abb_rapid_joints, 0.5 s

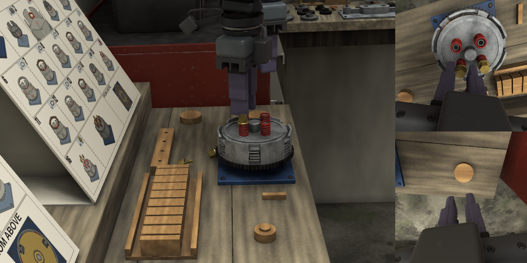R joints -20 3 -10 107 7 -87 -11, 309 -201 120, 0 0 -100, 26 -97 0, 17. L joints 32 5 -65 69 -73 -57 -74, 357 -20 107, 0 0 -100, 42 91 0, 21. Torso joints 786. Base. Camera 374 922 468, 6 -92 -40, -100 -4 -5
T_ROB_R: MoveAbsJ [-19.6,3.2,-10.4,106.6,7.4,-86.7,-11.5], vmax, fine, tool0;
T_ROB_R: g_MoveTo 16.7;
T_ROB_L: MoveAbsJ [32.1,5.1,-65.3,69.2,-73.2,-57.4,-73.7], vmax, fine, tool0;
T_ROB_L: g_MoveTo 20.7;
Set_torso [786.4];
Set_base [0.0,0.0,0.0];

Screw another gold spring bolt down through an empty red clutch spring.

T_ROB_L: MoveAbsJ [26.4,3.7,-55.9,69.5,-72.5,-65.1,-47.8], vmax, fine, tool0;
Set_base [-0.1,0.1,0.0];
